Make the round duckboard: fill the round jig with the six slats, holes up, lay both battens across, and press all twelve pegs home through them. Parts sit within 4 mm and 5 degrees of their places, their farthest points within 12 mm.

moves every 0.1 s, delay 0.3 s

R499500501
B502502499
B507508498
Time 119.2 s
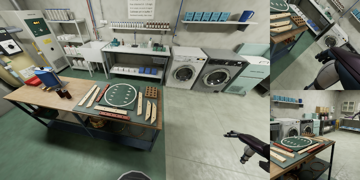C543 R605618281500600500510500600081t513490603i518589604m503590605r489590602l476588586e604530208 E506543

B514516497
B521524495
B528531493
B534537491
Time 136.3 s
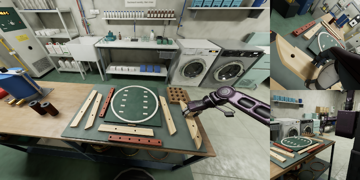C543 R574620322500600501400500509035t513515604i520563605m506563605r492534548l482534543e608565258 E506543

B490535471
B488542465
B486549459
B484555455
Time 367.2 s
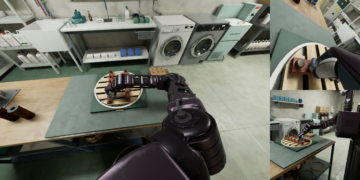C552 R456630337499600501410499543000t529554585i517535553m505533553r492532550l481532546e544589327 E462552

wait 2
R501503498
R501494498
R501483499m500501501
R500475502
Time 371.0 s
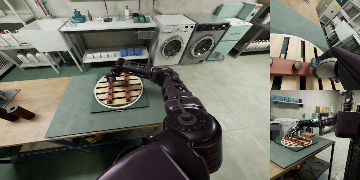C552 R452626364500600500410500543000t529554585i517535553m505534554r492532550l481532546e536584331 E462552

R500513498
R500516499
R500516499
R500513498m499500501
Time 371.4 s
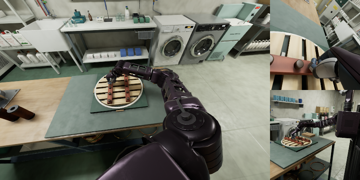C552 R452628364499600501410499543000t529554585i517535553m505534553r492532550l481532546e536585331 E462552

R501512498
hold
hold
R501503498m500501502
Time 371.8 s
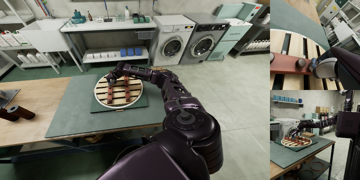C552 R452631365498600502410498543000t529554585i517535553m505534553r492532550l481532546e535587331 E462552

R501494498
R500484499
R499475502
R498480513m500500499
R497490526
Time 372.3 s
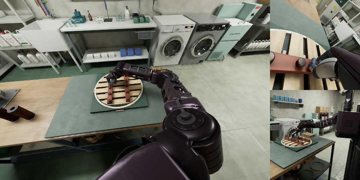C552 R452630364500600501410499543000t529554585i517535553m504534554r492532550l481532546e536586330 E462552

R496499530
R496502527
R498506515
R499508505
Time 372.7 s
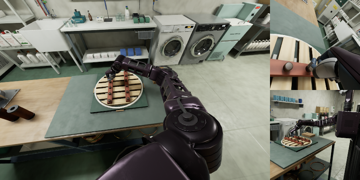C552 R452623370500600500410500543000t529554585i517535553m504534554r492532550l481532546e533583332 E462552

R500509500
R499508499
R499508499
R500508499
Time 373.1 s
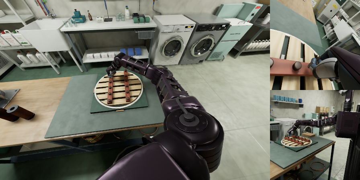C552 R451625377500600500410500543000t529554585i517535553m504534554r492532550l481532546e528583332 E462552

R500510499
R500513499
R501516499
R500516499
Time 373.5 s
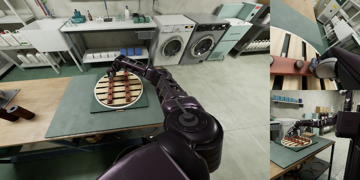C552 R450628377500600501410499543000t529554585i517535553m504534553r492532550l481532546e528584332 E462552

R500512499m501500501
hold
hold
R501503499m500501502
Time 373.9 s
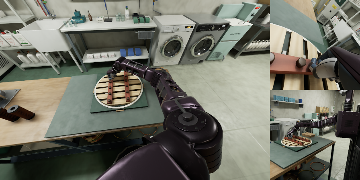C552 R450631378499600501410498543000t529554585i517535553m504534553r492532550l481532546e527586332 E462552

R501494499
R500483499e503489504
R499475502
R498480513m499500499
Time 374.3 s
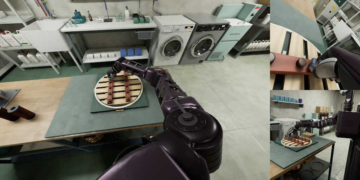C552 R450630378499600502410498543000t529554585i517535553m505533553r492532550l481532546e527586332 E462552

R497490527
R496498532
R496502528
R497506515
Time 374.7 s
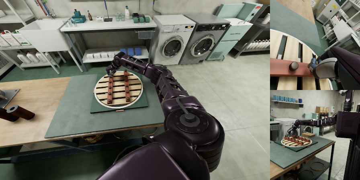C552 R450623380500600500410500543000t529554585i517535553m505534554r492532550l481532546e526581333 E462552

R499508505
R500508500
R500507499
R500508499
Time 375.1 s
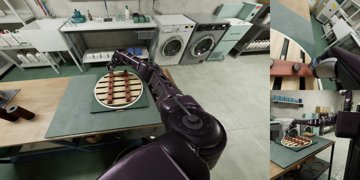C552 R449624390500600500410500543000t529554585i517535553m504534554r492532550l481532546e515579333 E462552

R500509498
R500511498
R500513499m501500501
R501516499
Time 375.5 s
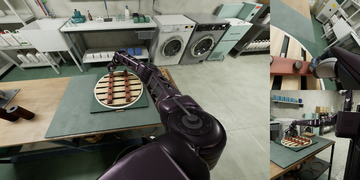C552 R449627391500600500410500543000t529554585i517535553m504534553r492532550l481532546e514580333 E462552

R501518499
R501513498
hold
hold
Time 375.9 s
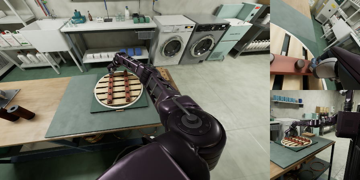C552 R448630392499600501410499543000t529554585i517535553m505534553r492532550l481532546e513581333 E462552

R501504498
R501496498m499501501
R501485498
R502476498
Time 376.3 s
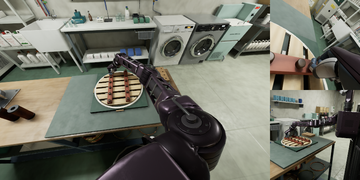C552 R448630392498600502410498543000t529554585i517535553m505534554r492532550l481532546e513582333 E462552

R510479499m500500499
R521488500
R535496503
R546499505
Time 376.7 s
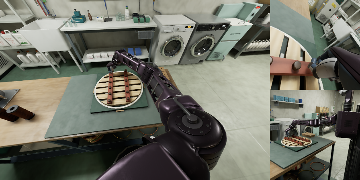C552 R450624391500600500410500543000t529554585i517535553m504534554r492532550l481532546e515580333 E462552

R551499505e541497499
R549499504
R538501503
R525504502
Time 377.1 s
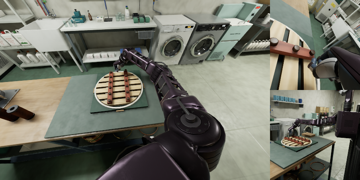C552 R465623393500600500410500543000t529554585i517535553m504534554r492532550l481532546e527579334 E462552

R512506501
R504508500
R500510499
R499512498
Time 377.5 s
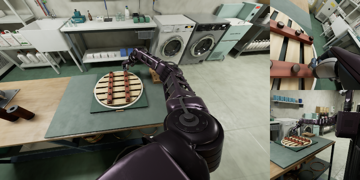C552 R478624395500600500410500543000t529554585i517535553m504534554r492532550l481532546e538579333 E462552

R499509499
R498505499
R498506499
R498507499m500500501
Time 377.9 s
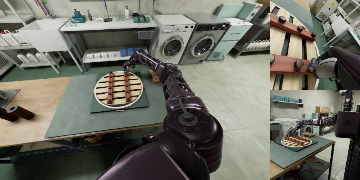C552 R479628395500600500410500543000t529554585i517535553m504534553r492532550l481532546e538580332 E462552

R498510499
R499513499
R500517499
R501520499m500501502
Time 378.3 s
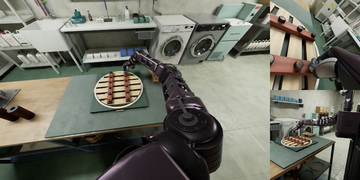C552 R478628396499600501410499543000t529554585i517535553m505533553r492532550l481532546e537581333 E462552

Rm500501502
R501512498
hold
hold
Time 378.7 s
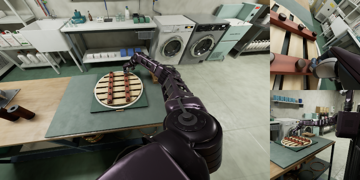C552 R478630396498600502410498543000t529554585i517535553m505534553r492532550l481532546e537582332 E462552

R500498498
R501484498
R500466499
R499453498m500500499
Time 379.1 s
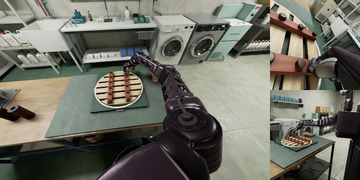C552 R478630396498600502410498543000t529554585i517535553m505534554r492532550l481532546e537582333 E462552

R499449497
R500451499
R500458499
R500468499
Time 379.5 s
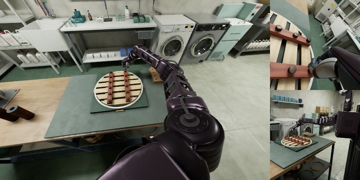C552 R478617395500600500410500543000t529554585i517535553m505534554r492532550l481532546e539577333 E462552

R500481499
R500493499
hold
hold
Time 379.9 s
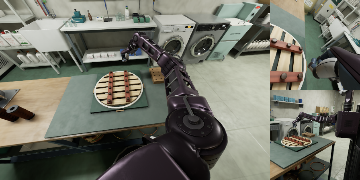C552 R478601395500600500410500543000t529554585i517535553m505534554r492532550l481532546e539570334 E462552

hold
R499499498
hold
R499500499
R499500499
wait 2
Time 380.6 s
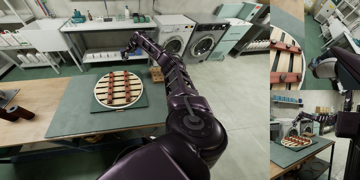C552 R478600395500600500410500543000t529554585i517535553m505534554r492532550l481532546e539570335 E462552

Rt500499501i500498503m500499500
Rt499490510i500495522m500498511r500498504l500499500
Rt494466520i501510544m500508534r499498521l501496511
Rt492448517i502543548m499535547r498523548l500505534
Rt486450508i504558530m499555538r498554547l495535544
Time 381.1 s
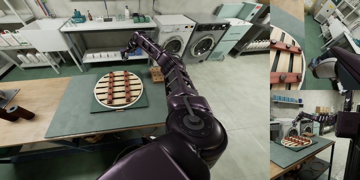C552 R478601395500600500410500543000t529554586i517534555m505534554r492532550l481532546e539570335 E462552

Rt488465499i500542507m499547517r499554528l495556528
Ri498520497m499526502r499535505l496545507
Rm500509499r500515498l498526494
Rr500508499l499511495
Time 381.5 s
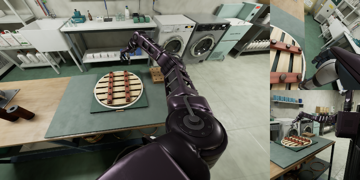C552 R478601395500600500410500543063t519500606i520578607m504573606r490564603l481549589e539570335 E462552

hold
hold
hold
hold
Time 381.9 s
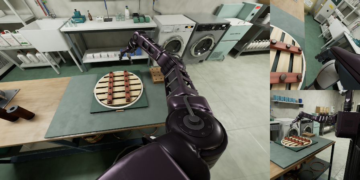C552 R478601395500600500410500543081t513490603i518588605m503589605r490589602l476587586e539570335 E462552

hold
hold
hold
hold
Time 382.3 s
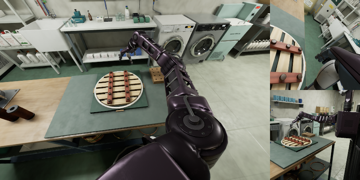C552 R478601395500600500410500543081t513490603i518588605m503589605r490590602l476588586e539570335 E462552

hold
hold
hold
hold
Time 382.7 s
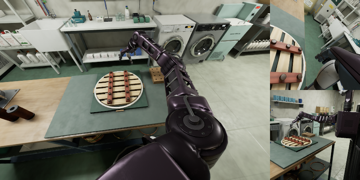C552 R478601395500600500410500543081t513490603i518588605m503589605r490590602l476588586e539570335 E462552

done
